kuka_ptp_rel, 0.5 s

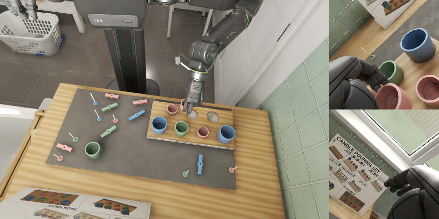R joints 162 5 -126 72 123 -81 62, 492 -25 508, 10 -5 -99, 97 -23 11, 81, tips 13 -10 103, 18 89 104, 3 90 105, -11 90 102, -24 88 86. L joints 115 79 -122 127 64 -52 46, 466 290 104, 0 -1 -100, -98 18 0, 36, tips 12 -13 105, 21 -62 105, 5 -61 105, -8 -35 47, -18 -35 42. Torso joints 705. Base. Camera 822 157 713, -48 7 -87, 3 100 6

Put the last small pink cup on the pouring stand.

R: PTP_REL {A1 0.02, A2 0.07, A3 -0.01, A4 0.08, A5 -0.01, A6 0.02, A7 0.00}
L: PTP_REL {A1 -3.20, A2 0.89, A3 -0.64, A4 -2.45, A5 -1.59, A6 3.75, A7 -1.86}
L: GRIP(21.0)
L: SET_thumb({thumb_x 1.5, thumb_y -0.1, thumb_z -0.9})
L: SET_index({index_x -0.4, index_y 0.8, index_z -0.9})
L: SET_ring({ring_x -0.1, ring_y -1.2, ring_z -0.3})
